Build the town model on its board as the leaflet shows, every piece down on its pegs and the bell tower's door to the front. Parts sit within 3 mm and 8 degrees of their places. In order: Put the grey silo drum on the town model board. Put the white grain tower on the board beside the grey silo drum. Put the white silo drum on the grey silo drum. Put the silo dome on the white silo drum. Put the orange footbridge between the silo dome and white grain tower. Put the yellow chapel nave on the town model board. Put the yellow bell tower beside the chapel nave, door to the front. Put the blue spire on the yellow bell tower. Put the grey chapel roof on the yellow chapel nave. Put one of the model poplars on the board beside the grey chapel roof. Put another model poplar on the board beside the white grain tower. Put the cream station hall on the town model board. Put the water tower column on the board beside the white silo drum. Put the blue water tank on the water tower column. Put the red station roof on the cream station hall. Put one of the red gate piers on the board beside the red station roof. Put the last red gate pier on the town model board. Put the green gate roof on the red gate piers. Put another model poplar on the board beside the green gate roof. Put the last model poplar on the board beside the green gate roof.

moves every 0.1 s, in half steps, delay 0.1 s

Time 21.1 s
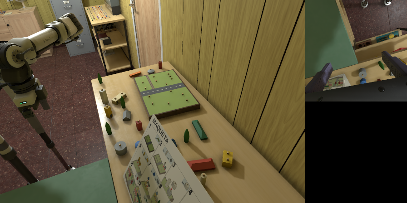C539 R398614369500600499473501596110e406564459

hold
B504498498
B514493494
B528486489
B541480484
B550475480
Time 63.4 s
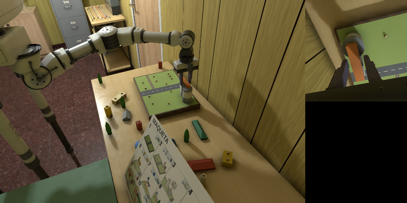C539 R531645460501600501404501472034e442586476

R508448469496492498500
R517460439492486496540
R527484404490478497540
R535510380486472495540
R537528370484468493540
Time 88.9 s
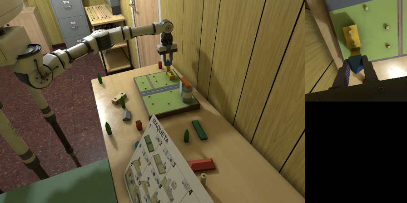C539 R512651524502600499404502471027e426595496

R500504498498500500515
hold
hold
hold
hold
hold
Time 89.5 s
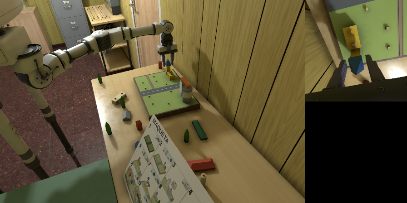C539 R512651524502600498404501471042e426595496

R500488500
R500468500
R500446498
R498434496
R493446474500500500518
R485474443502502500500
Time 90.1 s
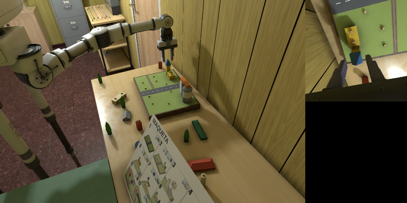C539 R512640523502600498404502471042e425589496

R473504411502504502500
R462522390500506502500
R455530376500508500500
R449532375500510500500
R441532377498510500500
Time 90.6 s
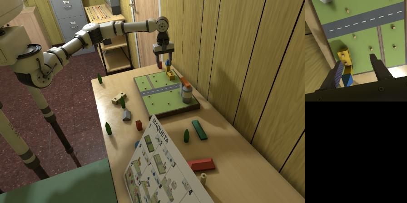C539 R503643498502600500403502476060e411588505

R435534381498510502500
R431534384498510502500e473514516
R427534386500510502500
R420534390500510500500
R414536395500512500500
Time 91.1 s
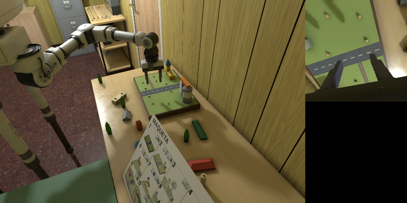C539 R486652468501600500401501485060e404590508

R410534399498510500500
R406534403498510502500
R405534409500508502500
R405536417500508502500
R420536432
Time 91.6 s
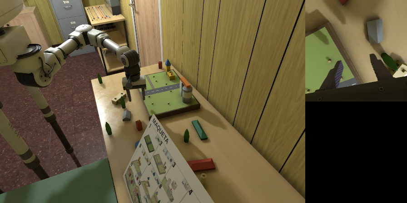C539 R463660443501600500400502493060e402591510

R445536457498504500500e506524498
R473526478
R489514491
hold
hold
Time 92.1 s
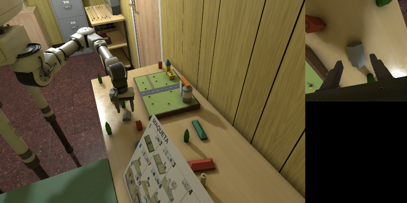C539 R453667435501600500400501495060e403595510

hold
R498518502
R498538502502500502500
R498548502
R500544500500500500460
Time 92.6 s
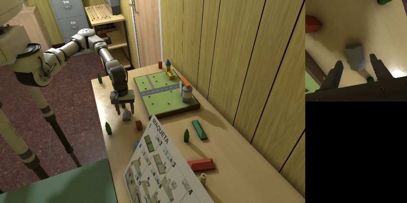C539 R452673435500600500400500495060e404597509

R500528500500500500460
R500510500500500500460
R500500500500500500460
R500498502500500500460
R500500500500500500490
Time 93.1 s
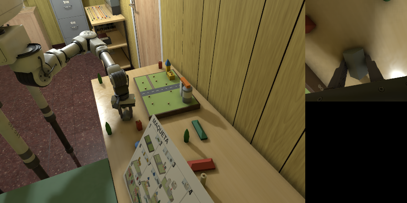C539 R452676436500600500400500495039e404599509

R500496500500500500490
R502482500500500500490
R504462508
R522452527500498500500
R541448550500496500500
R562458575500494500500e476484507
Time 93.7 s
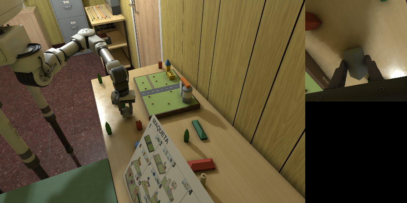C539 R455669439501600500400501495039e401594510

R575468590500492500500
R582476598500492500500
R582478600500490500500
R582482600500490500500
R584482597500490498500
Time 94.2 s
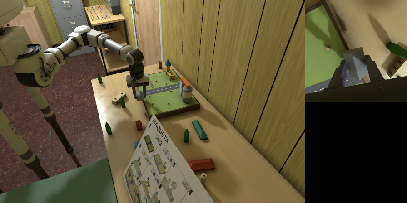C539 R473662460500600500401500488039e399592511

R584482599502490498500
R582482598502490498500
R582482600502490498500
R584482599502490498500
R584482599502490500500
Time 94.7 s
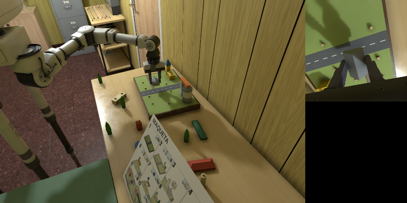C539 R496656488501600499402501478039e409592507

R582482596502492500500
R575486586502494498500
R562492573502496498500
R541506548
R523518525502498500500
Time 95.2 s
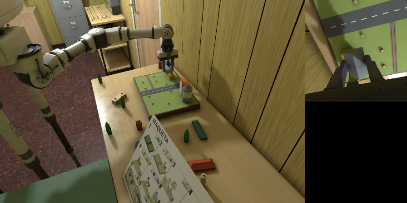C539 R514652510501600499404501473039e425594496

R511518509
hold
hold
hold
R500508502
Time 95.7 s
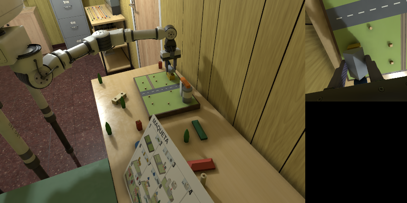C539 R516655512501600500404501472039e427595495

R498514502
R498516502
R498514502
R500512500
R500512500
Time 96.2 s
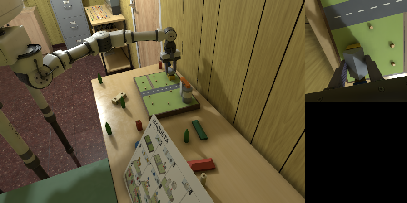C539 R515658513501600500404501472039e426597495

R500514500
R500512500
R500508500
hold
hold
R500504500500500500515
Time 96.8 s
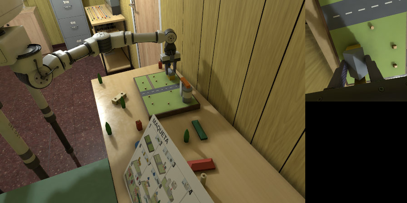C539 R515660513501600500404501472039e427598495

hold
hold
hold
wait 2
R500488500
R500468500
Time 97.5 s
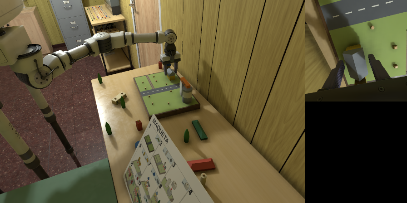C539 R515661513501600500404501472054e426598495

R492450492
R473440480
R448446459500502502491
R422462438
R403482421500500500500
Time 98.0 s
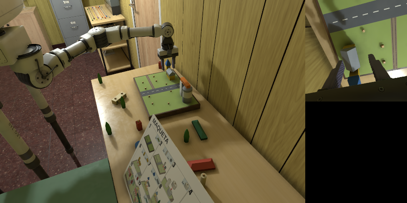C539 R510649509501600501404501472054e420591500

R395496416
R393502414
R393508414e422498530
R395508414
R395508414
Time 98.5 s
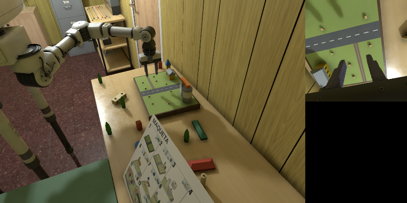C539 R484648488502600502404502472045e397586511

R395508414
R395508414
R399510416
R403512421498502500500
R420516436
